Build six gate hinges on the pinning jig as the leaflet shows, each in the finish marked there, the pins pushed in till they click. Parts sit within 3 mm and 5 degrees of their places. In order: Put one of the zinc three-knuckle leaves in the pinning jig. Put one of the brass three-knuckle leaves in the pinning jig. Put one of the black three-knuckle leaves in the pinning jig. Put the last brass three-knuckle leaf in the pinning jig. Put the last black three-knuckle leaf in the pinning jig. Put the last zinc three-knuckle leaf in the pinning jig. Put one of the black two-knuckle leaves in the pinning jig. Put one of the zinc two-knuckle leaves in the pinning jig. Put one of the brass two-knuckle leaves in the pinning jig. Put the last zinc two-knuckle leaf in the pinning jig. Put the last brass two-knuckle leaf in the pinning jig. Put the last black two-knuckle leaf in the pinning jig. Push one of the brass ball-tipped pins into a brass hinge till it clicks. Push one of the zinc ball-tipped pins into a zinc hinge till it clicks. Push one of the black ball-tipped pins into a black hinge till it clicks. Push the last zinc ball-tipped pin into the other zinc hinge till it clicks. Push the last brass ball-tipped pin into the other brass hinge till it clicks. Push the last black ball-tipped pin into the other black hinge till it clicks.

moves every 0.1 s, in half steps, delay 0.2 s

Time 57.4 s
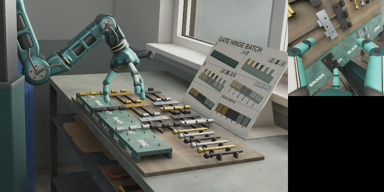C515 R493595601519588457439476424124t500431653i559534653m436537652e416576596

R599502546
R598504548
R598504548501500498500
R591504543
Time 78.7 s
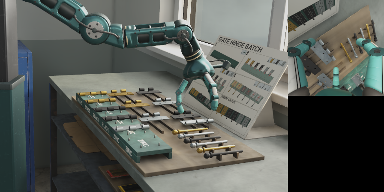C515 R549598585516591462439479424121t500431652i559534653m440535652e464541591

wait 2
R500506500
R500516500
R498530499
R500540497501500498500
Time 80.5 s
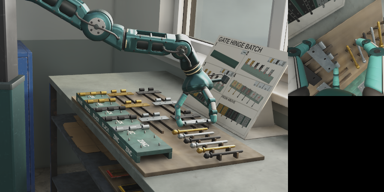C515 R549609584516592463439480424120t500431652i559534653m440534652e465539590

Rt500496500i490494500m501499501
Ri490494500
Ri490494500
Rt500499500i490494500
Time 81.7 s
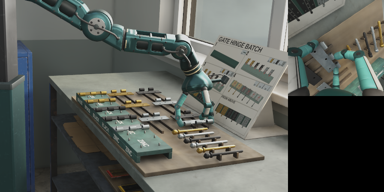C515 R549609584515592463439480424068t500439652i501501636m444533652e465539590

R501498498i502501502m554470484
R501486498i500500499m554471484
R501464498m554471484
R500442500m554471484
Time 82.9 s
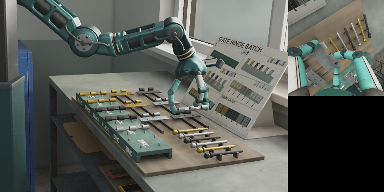C515 R541595572517591463438480424069t500440652i502501640m444533652e457550585

R433500408m555473484
R435500409i500500501m556473484
R432500409m556473484
R430500408m556474484
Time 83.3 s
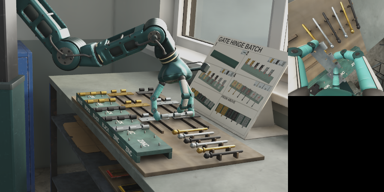C515 R526595551517591463439481424069t500440652i502501639m444533652e445561575

R435500412i500500499m556474484
R440500418m556474484
R449504433m556474484
R462510449i500500501m556475484
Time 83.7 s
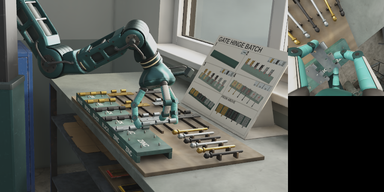C515 R512595533517591463439481424069t500440652i502501639m444533652e437565567

R477520468m556475484
R488526483m557475484
R495522493i500500499m557475484
R498512499m557476484
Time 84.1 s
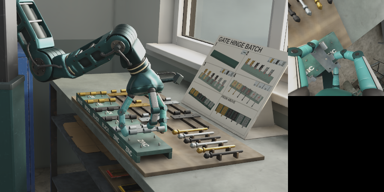C515 R507599525516592463438480424069t500440652i502501640m443533652e433566564

Rm557476484
Ri500500501m557476484
Rm557476484
Rm557476484
Rm557477484
Ri500500499m558477484
Rt499540492m558477484
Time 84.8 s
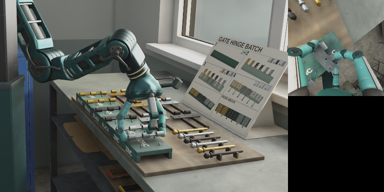C515 R506601525516591463438480424069t500440652i502501639m444533652e432566564

R500500503t499540492m558477483
R502500504500498500500t499540492m558477483
R501502506t499540492m558478483
R501502506500496500500t499540492m558478483
R502504504m558478484
R500504503t499539493m558478484
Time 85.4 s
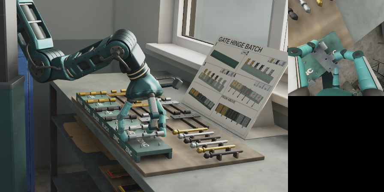C515 R507601526517591463439480423069t500440652i502501639m444533652e432566565

R500508500t499539493m558478484
R500510500t499539493m558478484
R498510499t499539493m559479484
Rt499539493m559479484
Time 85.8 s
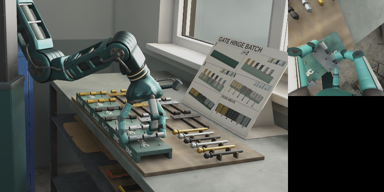C515 R507602526517591463440480423069t500440652i502501639m444533652e432567565

Rt499539493m559479484
Rt499539493m559479484
Rt499539493m559479484
Rt499538493m559479483
Rt499538493m559480483
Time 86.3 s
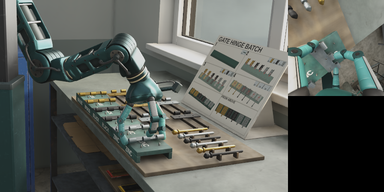C515 R507603526517591463440480423069t500439652i502501639m444533652e432567565

Rt499538493m559480483
Rt499538493m559480483
Rt499520499m531486498
Rt500501500m500500501
R502498501t500499500i501501500m499501500
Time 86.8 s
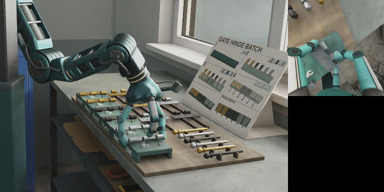C515 R507603526517591463440480423069t500439652i502501639m444532652e432567565

Rt500499500i502501500m499500500
Rt500499500i502501501m499500500
Rt500498500i504502502
R499492502t500493500i518511508m494503500
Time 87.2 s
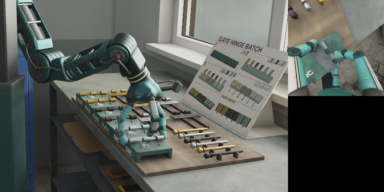C515 R507603526517591463440480423074t500437652i503502639m440534652e432567565

R499480502t500489500i532519511m489506500
R502468504t500490500i538522510
R505462509t500497500i533519506m496502500
R511468524t500502500i526515502m502499500
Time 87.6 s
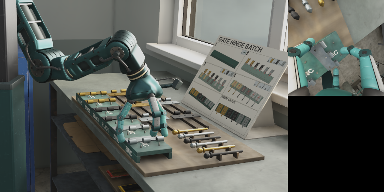C515 R507600527517591463440480422111t500426652i532519651m431540652e433566565

R519484541t500504500i516509500m504498500
R528496564502500501500t500504500m504498500
R539502585t500503500m504498500
R547504602503500503500m504498500
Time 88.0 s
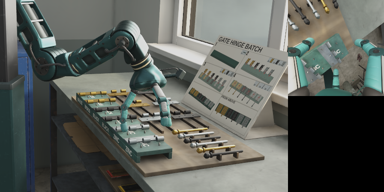C515 R510595533517591463440480423126t500429652i557533653m433539652e435565566

R550506607503502503500i501501500m504498500
R550504607m504498500
R550504607503500500500
R549504609503500500500
